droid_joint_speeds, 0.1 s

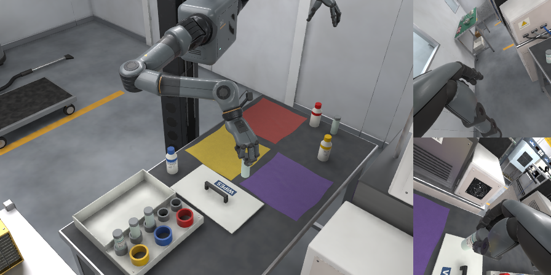R joints -38 73 34 121 51 -67 52, 431 -571 210, 2 -1 -100, 80 -60 2, 20, tips 17 29 123, 25 66 124, 6 65 124, -14 43 57. L joints 57 114 -38 141 89 -63 57, 478 266 359, -1 -1 -100, -100 0 1, 96, tips 17 13 122, 29 -106 123, 6 -107 125, -18 -107 121. Torso joints 690. Base. Camera 700 -1469 1039, -32 71 -63, 91 41 0

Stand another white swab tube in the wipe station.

[-0.29, -0.19, 0.32, -0.22, 0.07, 0.07, -0.24, 0.94, 0.000, 0.000, 0.000, 0.000, 0.000, 0.000, 0.000, 0.000, 0.000, 0.000, 0.000, 0.000, -0.01, -0.02, 0.00, -0.01, -0.02, -0.01, 0.01, 0.00, 0.000, 0.000, 0.000, 0.000, 0.000, 0.000, 0.000, 0.000, 0.000, 0.000, 0.000, 0.000, 0.002, 0.000, 0.000, 0.00]
